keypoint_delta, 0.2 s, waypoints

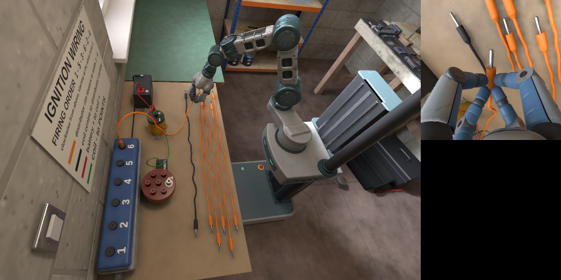R 32 800 784, -27 96 -6, 41 6 -91, 13, tips 0 -19 155, 20 0 156, 0 14 158, -14 0 158. Base. Camera 1715, 11 83 55, 99 -14 0

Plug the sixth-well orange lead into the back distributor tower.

R512474451477489480462487503t500511495i481500490m500475484r525500484 B500500500
